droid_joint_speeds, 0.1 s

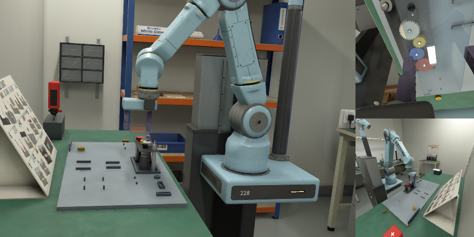R joints 85 11 -3 130 -11 44 -101, 71 -351 139, 0 -1 -100, 0 -100 1, 57. Torso joints 498. Base. Camera 1244 -527 383, -96 23 -18, 22 97 6

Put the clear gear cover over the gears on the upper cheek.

[-0.01, 0.00, -0.01, 0.26, 0.09, -0.30, 0.08, 0.34, 0.001, 0.000, 0.000, 0.00]
